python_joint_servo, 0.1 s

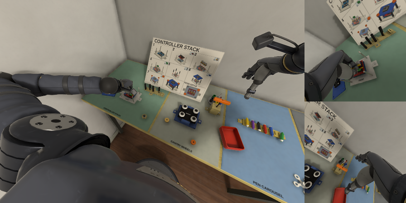R joints 84 42 -58 115 -118 103 -118, 523 -159 1093, 0 0 -100, 100 0 0, 96, tips 15 -12 123, 21 106 124, 4 106 125, -13 107 122, -28 104 102. L joints 42 87 -63 135 28 -63 75, 432 353 878, 10 9 -99, -98 -17 -12, 0, tips 12 -47 122, 16 -53 125, 6 -44 67, -10 -42 60, -22 -40 55. Torso joints 658. Head 27 53. Camera 115 32 1361, 53 27 -80, 45 -89 0
right.servo_j([1.469, 0.728, -1.010, 2.014, -2.057, 1.797, -2.068])
right.gripper.move(0.096)
right.move_thumb(0.015, -0.012, 0.123)
right.move_index(0.021, 0.106, 0.124)
right.move_middle(0.004, 0.106, 0.125)
right.move_ring(-0.013, 0.107, 0.122)
right.move_little(-0.028, 0.104, 0.102)
left.servo_j([0.725, 1.511, -1.107, 2.364, 0.484, -1.098, 1.312])
left.gripper.move(0.000)
left.move_thumb(0.012, -0.047, 0.122)
left.move_index(0.016, -0.053, 0.125)
left.move_middle(0.006, -0.044, 0.067)
left.move_ring(-0.010, -0.042, 0.060)
left.move_little(-0.022, -0.040, 0.055)
torso.move(0.658)
head.move(0.471, 0.930)

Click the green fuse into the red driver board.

right.servo_j([1.472, 0.722, -1.013, 2.008, -2.058, 1.798, -2.069])
left.servo_j([0.731, 1.493, -1.105, 2.335, 0.533, -1.105, 1.269])
left.move_thumb(0.017, -0.059, 0.117)
left.move_index(0.019, -0.036, 0.118)
left.move_little(-0.022, -0.040, 0.054)
